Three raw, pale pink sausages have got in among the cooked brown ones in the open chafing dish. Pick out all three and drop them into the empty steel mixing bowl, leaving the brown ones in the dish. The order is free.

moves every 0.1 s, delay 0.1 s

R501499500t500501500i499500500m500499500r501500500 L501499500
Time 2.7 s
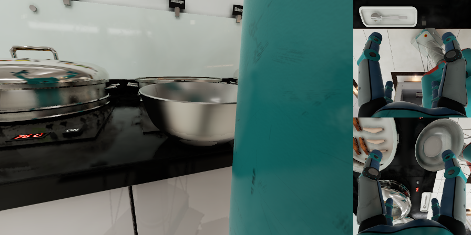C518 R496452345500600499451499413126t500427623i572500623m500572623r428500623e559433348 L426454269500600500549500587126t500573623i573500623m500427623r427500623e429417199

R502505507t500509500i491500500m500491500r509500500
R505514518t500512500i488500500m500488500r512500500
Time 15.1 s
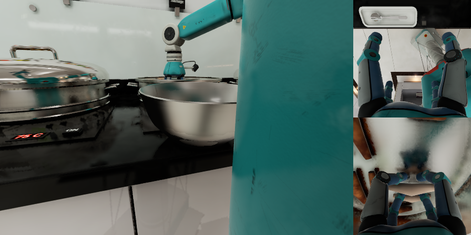C518 R497522394500600501450501413025t500480622i519500621m500518621r482500621e556451357 L426454269500600500549500587126t500573623i573500623m500427623r427500623e429417199

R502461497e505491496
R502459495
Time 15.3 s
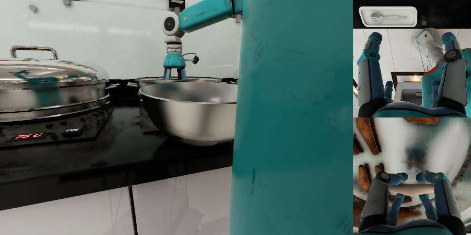C518 R497512394500600501450501413022t500481621i517500621m500516621r484500621e558449356 L426454269500600500549500587126t500573623i573500623m500427623r427500623e429416199

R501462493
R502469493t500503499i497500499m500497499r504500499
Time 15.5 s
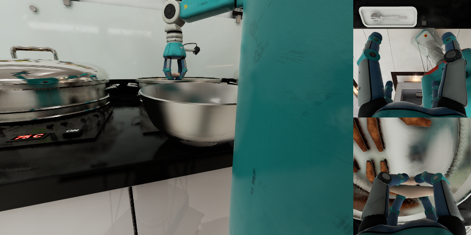C518 R497506393500600501450500413018t500482621i515500620m500514620r485500620e559448356 L426455269500600500549500587126t500573623i573500623m500427623r427500623e429417199

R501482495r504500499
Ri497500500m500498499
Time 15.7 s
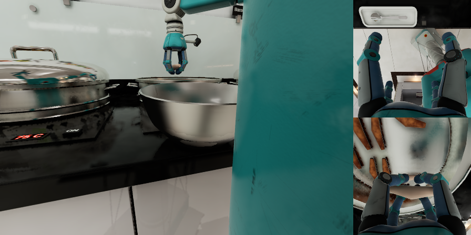C518 R497500391500600501450500414016t500483621i514500619m500513620r487500620e560447355 L426455269500600500549500587126t500573623i573500623m500427623r427500623e429417199

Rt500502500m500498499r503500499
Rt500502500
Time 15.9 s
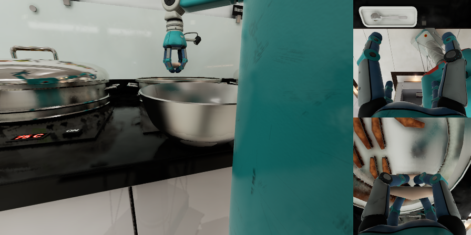C518 R496499389500600501449500414014t500485620i513500619m500512619r489500619e559447352 L424454268500600500550500586126t500573623i573500623m500427623r427500623e426416197

R501497498t500502500i498500500m500498500r502500500
R503489489497500499500t500502500m500498500r502500500
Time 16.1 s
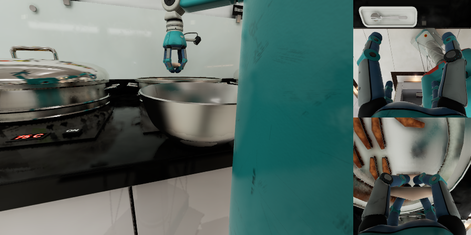C518 R497499391500600500450500413011t500486620i512500620m500511619r490500619e560447355 L426455269500600500549500587126t500573623i573500623m500427623r427500623e429417199

R506481477495500498500i498500500m500498500r502500500
R509479464495500497500t500502499i497500499m500498499r503500499
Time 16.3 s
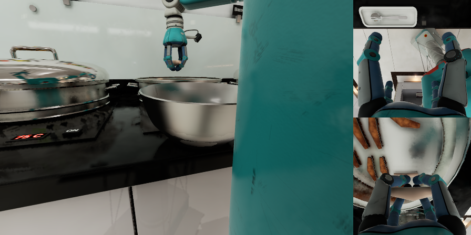C518 R498497388501600498450498413010t500487620i511500620m500510619r490500619e560447355 L426455269500600500549500587126t500573623i573500623m500427623r427500623e429417198

R511481455494500496500m500497499
R512488451494500497500t500502500m500498500
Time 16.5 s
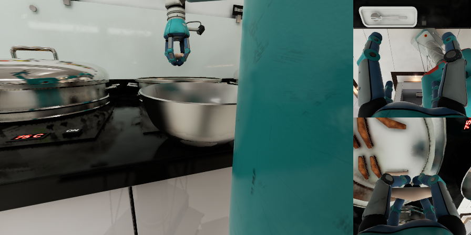C518 R500492379504600494450496414008t500488620i510500619m500509619r491500619e563447354 L426455269500600500549500587126t500573623i573500623m500427623r427500623e429417199

R512495448494500497500
R512498447494500497500m500498500r502500500
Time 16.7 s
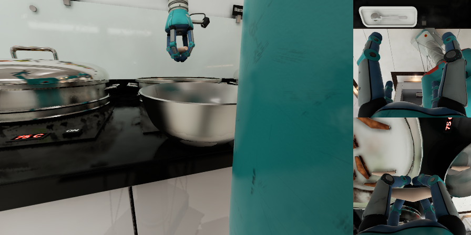C518 R503491368506599490450494414007t500488620i509500619m500509619r492500619e567448353 L426455269500600500549500587126t500573623i573500623m500427623r427500623e429417199

R512499447494500497500t500501500i498500500
R512500447493500496500i499500500r501500500
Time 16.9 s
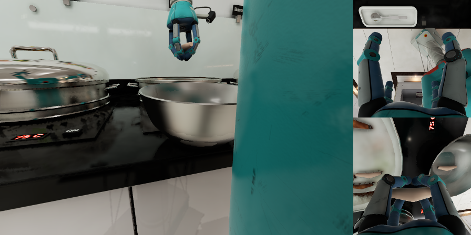C518 R505490356508599486450492414006t500489620i509500619m500508620r492500619e570449352 L426455269500600500549500587126t500573623i573500623m500427623r427500623e428417199

R512501448493500496500t500500501i500500501m500500501r500500501
R512507449493500497500t500499501i502500501m500502501r498500501
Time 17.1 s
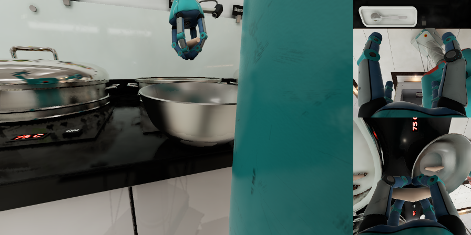C518 R506490343511598481449489415006t500489620i509500620m500508620r492500620e571450348 L424454268500600500550500586126t500573623i573500623m500427623r427500623e426416197

R511516452494500498500t500498501i502500501m500502501r497500501
R509528458494500497500t500494502i507500502m500507502r493500502
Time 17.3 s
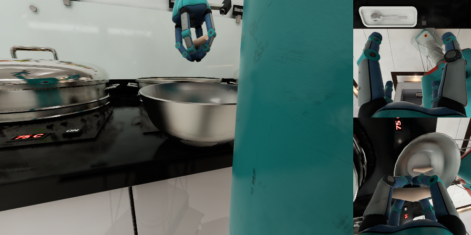C518 R510493334513596477449487415007t500489621i510500620m500510621r491500621e574451350 L426455269500600500549500587126t500573623i573500623m500427623r427500623e429417199

R507536466493500497500t500485502i516500503m500516503r484500503
R505538477493500497500t500481501i521500502m500521502r479500502
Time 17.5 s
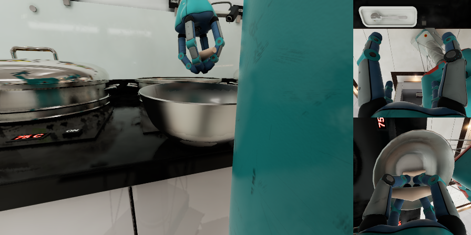C518 R510500323515595473448484416014t500485622i513500621m500513622r487500622e574451347 L424454268500600500550500586126t500573623i573500623m500427623r427500623e425416197

R504536486494501497500t500485500m500517501r483500501
R502529492r489500500
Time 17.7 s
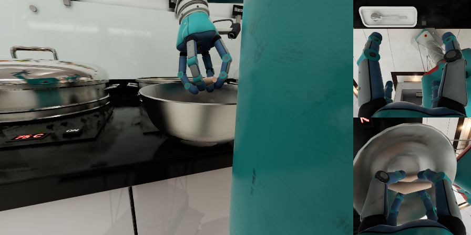C518 R513509320518593468449481416040t500472623i526500623m500525623r474500623e575452350 L426455269500600500549500587126t500573623i573500623m500427623r427500623e429417199

R501519496499500500500r495500500
R501510498
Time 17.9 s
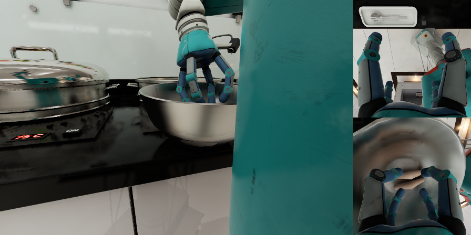C518 R513515319518592467448480417050t500468623i531500623m500531623r468500623e573452351 L426455269500600500549500587126t500573623i573500623m500427623r427500623e429417199

hold
hold
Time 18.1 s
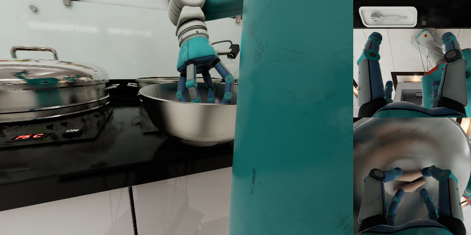C518 R514517319518592466448480417051t500467623i532500623m500532623r467500623e573452351 L426455269500600500549500587126t500573623i573500623m500427623r427500623e429417199

hold
R499488503502500501500
R498477507504500503500
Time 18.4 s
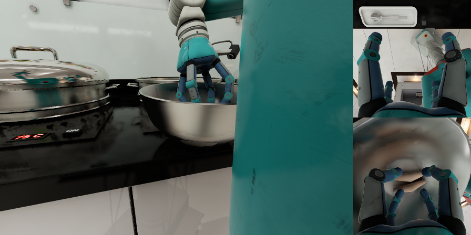C518 R512516317518592466447480417052t500467623i532500623m500532623r467500623e572452349 L424454268500600500550500586126t500573623i573500623m500427623r427500623e426416197

R496469513505500504500
R493464519505500503500
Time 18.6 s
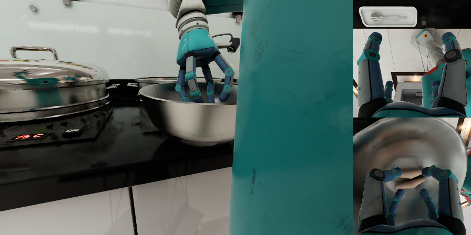C518 R513512320516594469449481416052t500467623i532500623m500532623r467500623e574452350 L426455269500600500549500587126t500573623i573500623m500427623r427500623e429417198

R489466527505500503500
R486471535505500503500
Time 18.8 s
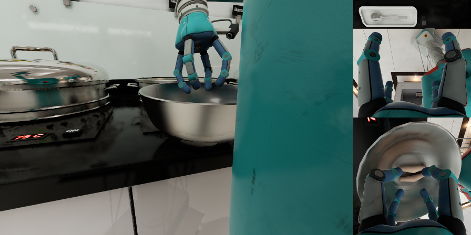C518 R510504323514595473448483416052t500467623i532500623m500532623r467500623e574451347 L424454268500600500550500586126t500573623i573500623m500427623r427500623e425416197

R485479541505500503500
R484488544505500503500
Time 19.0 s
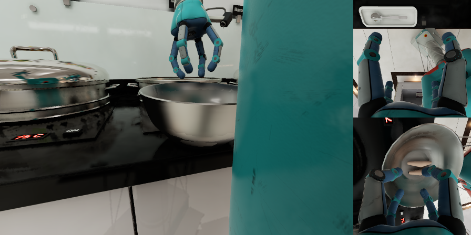C518 R507498331511596476448485416052t500467623i532500623m500532623r467500623e573450348 L424454268500600500550500586126t500573623i573500623m500427623r427500623e426416197

R483494546505500503500
R483498546505500503500
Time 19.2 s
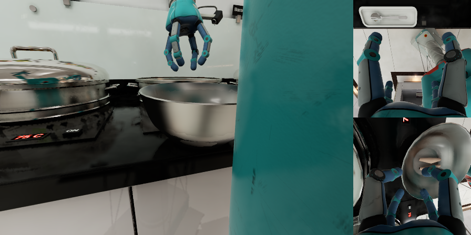C518 R503495341509597480449487415052t500467623i532500623m500532623r467500623e570449349 L424454268500600500550500586126t500573623i573500623m500427623r427500623e426416197

R483499546505500503500
R483499546505500504500
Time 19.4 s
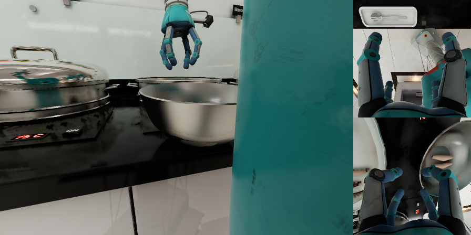C518 R500495353507598483450489414052t500467623i532500623m500532623r467500623e568449353 L426455269500600500549500587126t500573623i573500623m500427623r427500623e428417199

R483499546506500504500
R483500546506500503500e479494505
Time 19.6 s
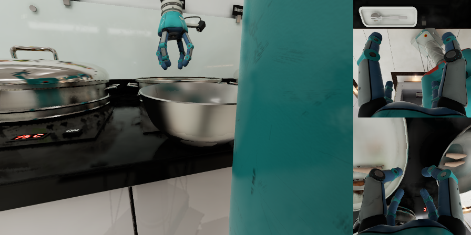C518 R496495364504599486450490414052t500467623i532500623m500532623r467500623e564448354 L426455269500600500549500587126t500573623i573500623m500427623r427500623e429417199

R483503546506500503500
R483506544506500504500
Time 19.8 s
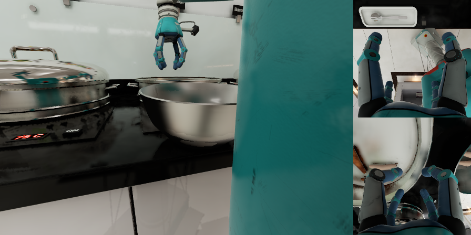C518 R492495374502599490450493414052t500467623i532500623m500532623r467500623e559447355 L426455269500600500549500587126t500573623i573500623m500427623r427500623e428417198

R486511537505500504500
R490511527505500503500
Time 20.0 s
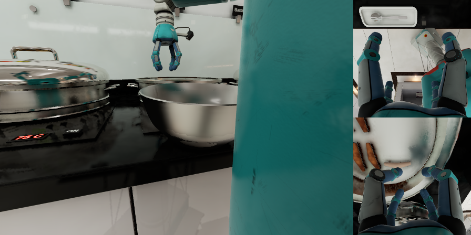C518 R488497382500600494450495414052t500467623i532500623m500532623r467500623e553447354 L424454268500600500550500586126t500573623i573500623m500427623r427500623e426416197

R495506514504500502500
hold
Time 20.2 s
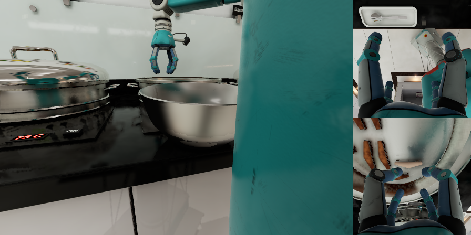C518 R486500391498600498451497413052t500467623i532500623m500532623r467500623e551448357 L426455269500600500549500587126t500573623i573500623m500427623r427500623e428417198

hold
hold
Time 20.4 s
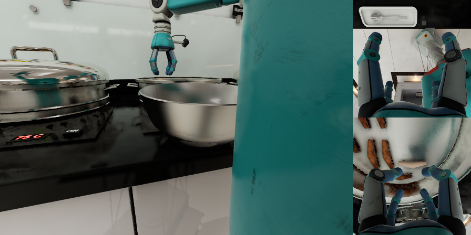C518 R485501392497600499451498413052t500467623i532500623m500532623r467500623e550448357 L426455269500600500549500587126t500573623i573500623m500427623r427500623e428417198

R501515500499500501500
R501531500
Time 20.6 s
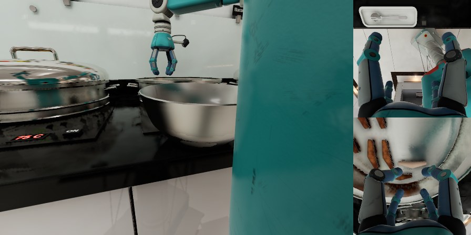C518 R485501392497600499451498413052t500467623i532500623m500532623r467500623e550448357 L426455269500600500549500587126t500573623i573500623m500427623r427500623e428417198

R500540500498500501500
R499541499
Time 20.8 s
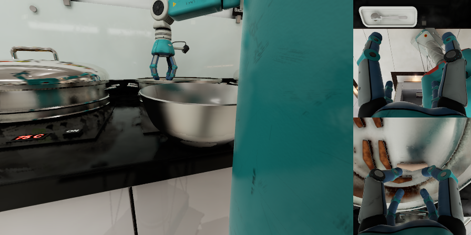C518 R485507390496600498450497414052t500467623i532500623m500532623r467500623e549449355 L424454268500600500550500586126t500573623i573500623m500427623r427500623e426416197

R499535498499500501500
R499526498t500504500i496500500m500495500r505500500
